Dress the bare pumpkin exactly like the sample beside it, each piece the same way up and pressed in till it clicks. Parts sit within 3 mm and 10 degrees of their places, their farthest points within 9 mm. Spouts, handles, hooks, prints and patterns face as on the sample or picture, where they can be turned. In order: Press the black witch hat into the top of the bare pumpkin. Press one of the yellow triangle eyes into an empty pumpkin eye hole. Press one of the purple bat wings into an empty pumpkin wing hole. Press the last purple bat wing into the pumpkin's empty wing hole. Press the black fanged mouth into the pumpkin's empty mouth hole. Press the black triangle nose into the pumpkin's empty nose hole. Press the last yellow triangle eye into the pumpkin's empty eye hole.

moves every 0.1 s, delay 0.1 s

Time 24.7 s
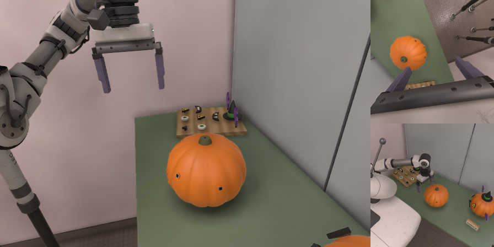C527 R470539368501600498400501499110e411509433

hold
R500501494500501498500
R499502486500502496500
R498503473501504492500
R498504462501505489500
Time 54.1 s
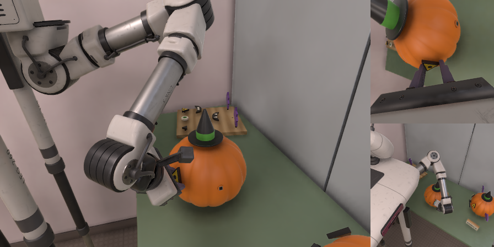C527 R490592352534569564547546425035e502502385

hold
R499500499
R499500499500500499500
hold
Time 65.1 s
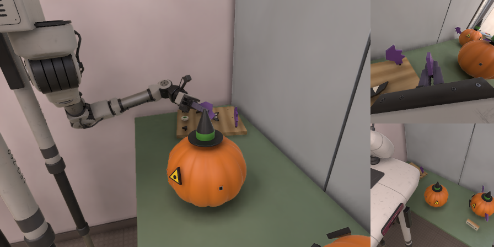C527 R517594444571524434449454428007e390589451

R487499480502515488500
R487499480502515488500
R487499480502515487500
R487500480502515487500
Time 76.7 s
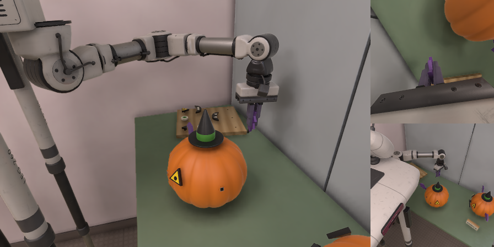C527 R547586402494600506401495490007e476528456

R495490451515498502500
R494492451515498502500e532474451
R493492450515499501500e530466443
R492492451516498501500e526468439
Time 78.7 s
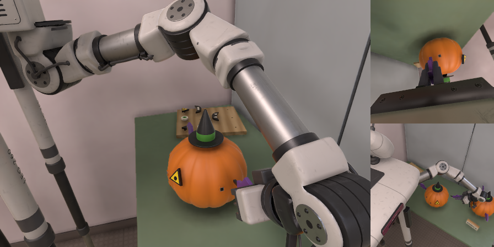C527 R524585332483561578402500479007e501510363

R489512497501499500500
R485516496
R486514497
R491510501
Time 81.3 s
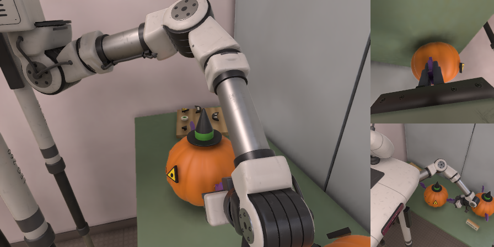C527 R513593339489560579401500486007e502509368

R482499501500519500500
R483499502500519500500
R486499502500518499500
R489499502500516499500
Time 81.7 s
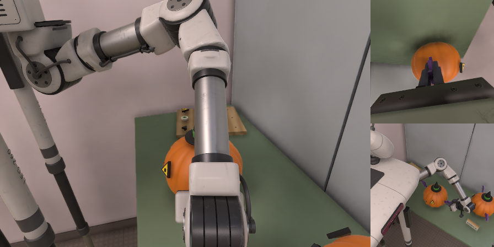C527 R504593339508560580400500510007e501505367

R492499501500513499500e495489496
R496499501500510499500
hold
hold
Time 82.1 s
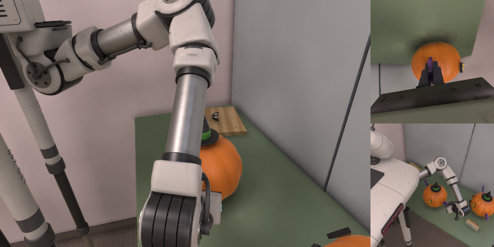C527 R500593340517560579402500521007e500502366

hold
R501499498500502500500
R500500498500501500518
R500499498500501500500
R500499498500501500500
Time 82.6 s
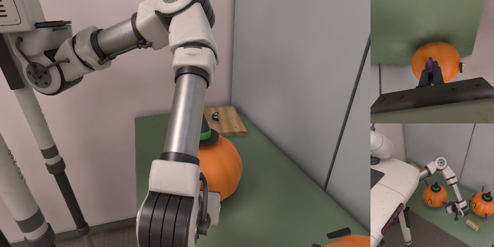C527 R500593340516560579402500520007e500502366

hold
hold
hold
hold
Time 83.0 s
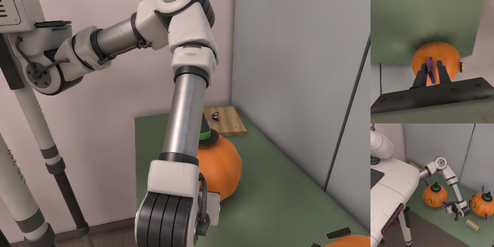C527 R500593339517560579402500521025e500502366

hold
R498495493
R496488484
R494479474
R493471473500499500505
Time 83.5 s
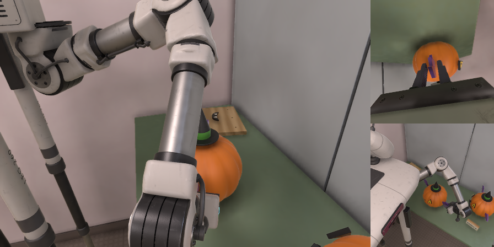C527 R499588333517560578402500521025e498501362

R492461485499496499500
R491454502497493498512
R492452517496490497500
R494454526495488496506e494466541
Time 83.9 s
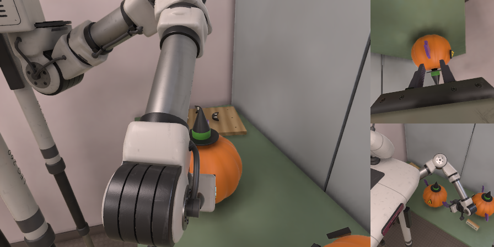C527 R495570332512562577401503513037e495490367

R496458533495487496500e499477552
R498463539494486496507e502488560
R500470544494484496500e502497566
R503475547494483495506e496496566
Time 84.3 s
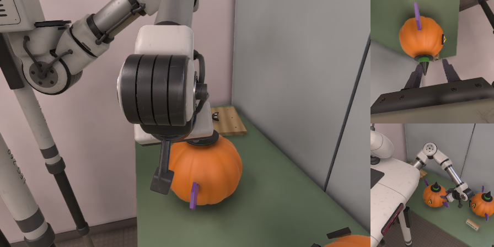C527 R494556345503568573400509496050e494483384

R505483549494483495500e491499567
R507489550494484495506e485498565
R509496552493484496500e480500563
R511500552493484496505e481511564
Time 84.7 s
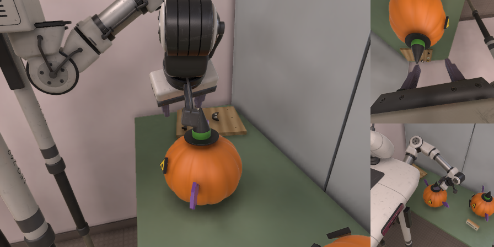C527 R496550365491575565405514471062e490482412

R512505551494485495500e480517561
R513508550494485495504
R513511550494486496500
R513513549494486496504
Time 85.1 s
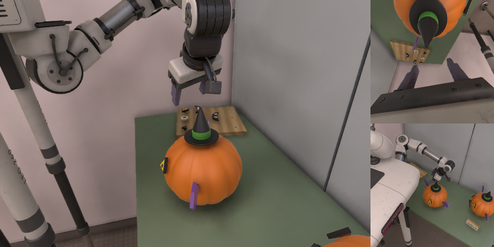C527 R501553390482583553416516447071e476488441

R514516548494486496500
R515517548494487496504
R516519547494487495500
R516520547495487495503
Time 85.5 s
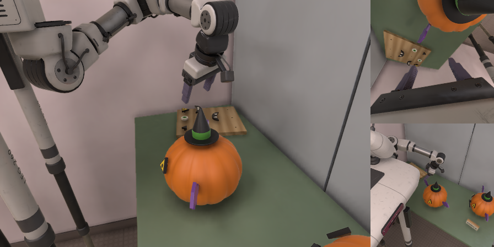C527 R507560410478588542429515431079e463494456

R516521546495488496500
R517522546495488496504
R517523545495488496500
R517524545495488496503
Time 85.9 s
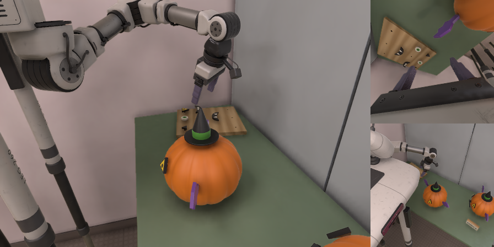C527 R512568427476592533442514420086e456499463

R517525545495489496500
R517525544495489496503
R517526544495489495500
R517526544495489495500
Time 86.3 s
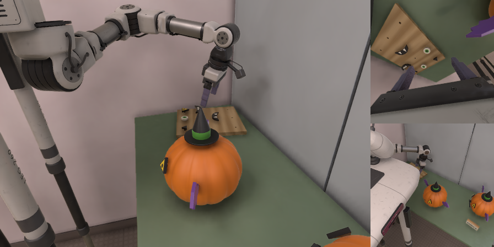C527 R518578446476595522457510410092e450507469

R518527544495489496500
R518527543495489496505
R519528543495489496500
R518528543496489496500
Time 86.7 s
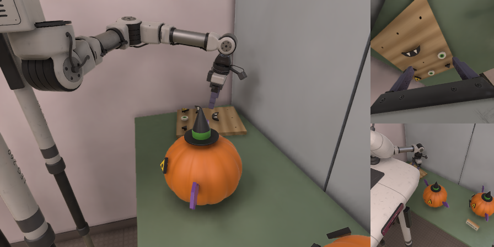C527 R525590464479597511472505404097e447516472

R517529539496490496500
R515530533497492497500
R510527520498495498500
R505521509500498499503
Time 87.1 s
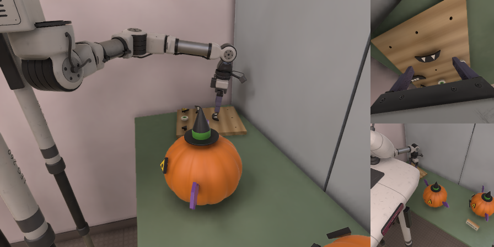C527 R530604480482598502486500401097e451528471

R502511502
hold
hold
hold
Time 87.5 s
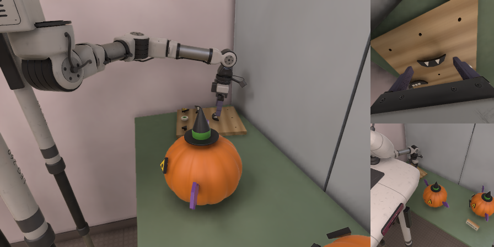C527 R531606480482598503486500401100e452530471

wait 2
R501509500499499500500
R502519501
R502523501500499500500
R501519501
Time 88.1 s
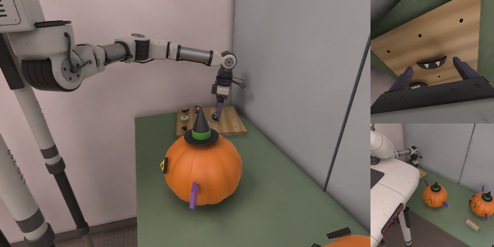C527 R531610480482598502487500401100e453532471

R500510500
R500503500
R500500500
R500500500500500500460
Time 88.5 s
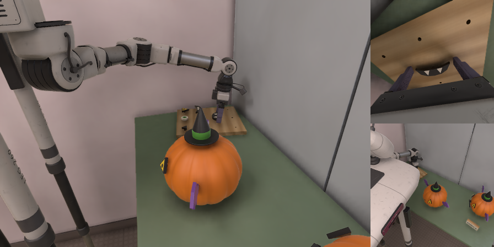C527 R531615481482598502488500401100e453534470

R500501500500500500460
R500501500500500500460
hold
R500500500500500500460
R500500500500500500460
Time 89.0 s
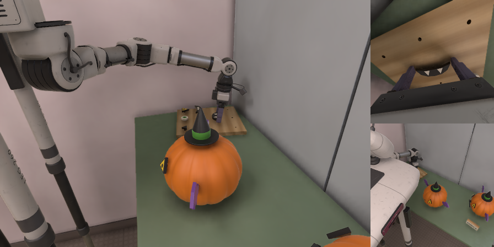C527 R532615481482598502488500401084e453534470

R500500500500500500490
R500500500500500500490
R500500500500500500490
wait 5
R500490500
R499481498499500499500
R498472490498501496500
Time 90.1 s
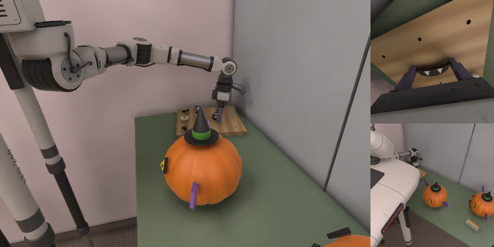C527 R532614481482598502488500401083e453534470

R496470479496502493500
R494476466494504490500
R492484458491505487500e464503513
R491490454490505486500
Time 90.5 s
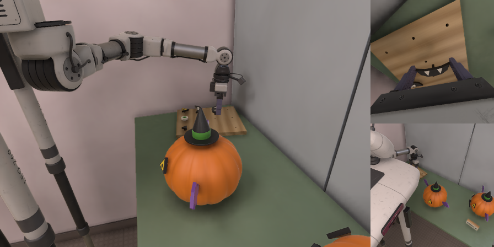C527 R530603470494600497483496401083e441529475

R491490454490504485500
R492490456491504486500
R492491460492504487500
R494493469494504490500
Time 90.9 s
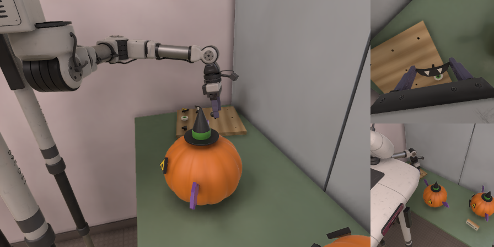C527 R527599454512598486477489403083e430532477

R496495479495503493500
R498498490
hold
hold
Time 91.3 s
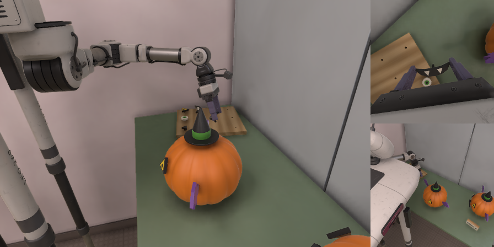C527 R526597445522595479471485405083e423535478

hold
R500500500
B499500501
B496498506
B491495516
B484492529
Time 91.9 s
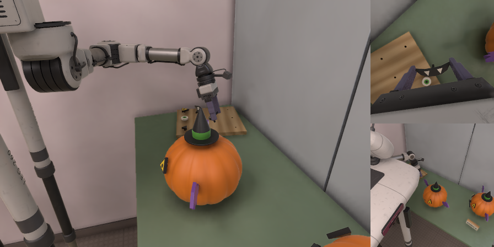C527 R524597446522595479472485405083e423535478

B478488541
B472485552
B467482561
B463480569
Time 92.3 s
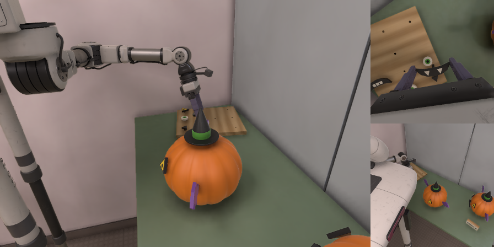C527 R503597459525595482487485402083e396535476

B461478574
B459476577
B458476579
B459476579
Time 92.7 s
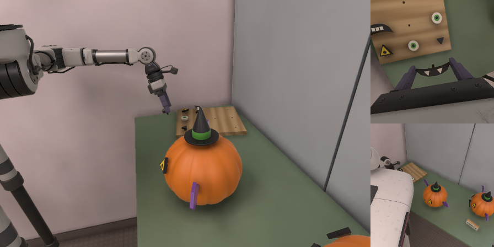C527 R472597471528595487505485401083e369535469

B460477576
B463479571
B466481564
B471484555
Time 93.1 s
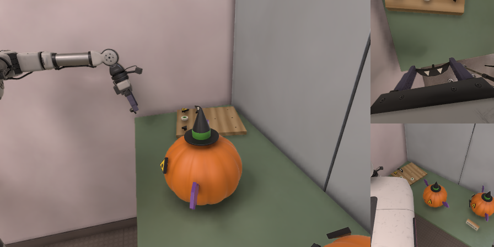C527 R432597478530595494528485405083e329536449

B475487545
B481490535
B488494523
B495497510
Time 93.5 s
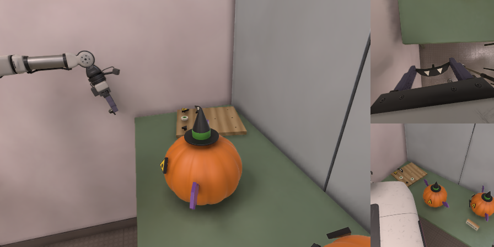C527 R414597477531595498538486409083e314535438

hold
hold
hold
hold
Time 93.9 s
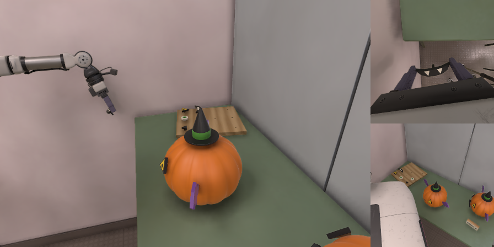C527 R414597477530595498539485409083e314535437

hold
hold
R504499492501501497500
R509497482501502493500
R514496471502503488500
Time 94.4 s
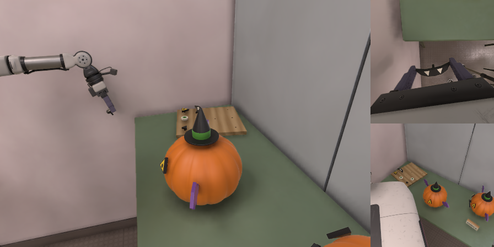C527 R414597477532595498538485409083e313536437

R519496463502505484500
R521496457503505482500
R522496455503505481500
R522497455503505481500
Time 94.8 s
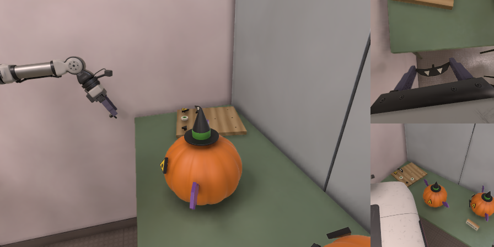C527 R423595460553585500528482406083e305547428

R522498456503506481500
R522499456503506481500
R521500456503505481500
R521502455503505481500
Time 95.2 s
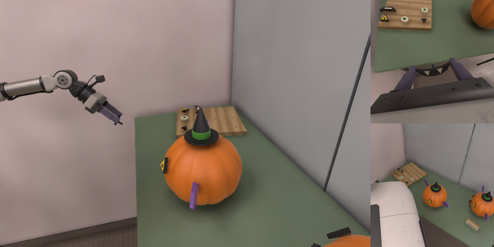C527 R432595444571570499517481403083e302558420

R520503455503505481500
R520503456503505481500e500539467
R520504457503505481500e501534468
R520506456503505481500e503527473
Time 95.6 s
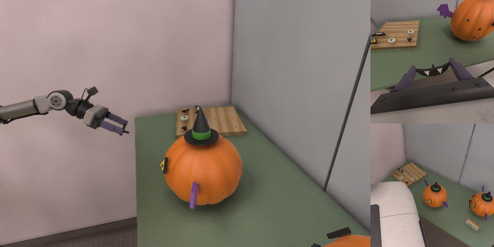C527 R442596424589546496503484401083e301578404

R519508456503505482500e503518482
R519510457503505482500e505510495
R519511457502505482500e510497519
R518513459502505483500e520480551
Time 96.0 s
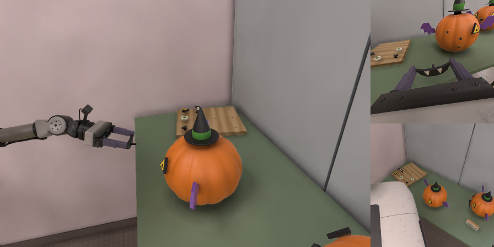C527 R449599407596525491493489401083e302583399

R516514462503504484500e534476566
R517514463503504484500e545490554
R518513462503504483500
R519507469502503487500
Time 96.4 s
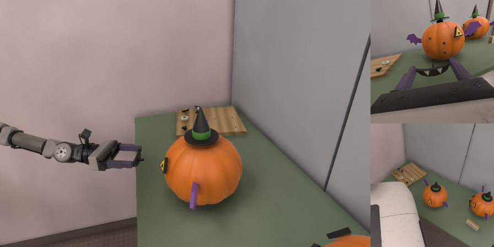C527 R457605390599502484484496401083e314577421

R518502481501502493500
R513498492
R506499498
hold
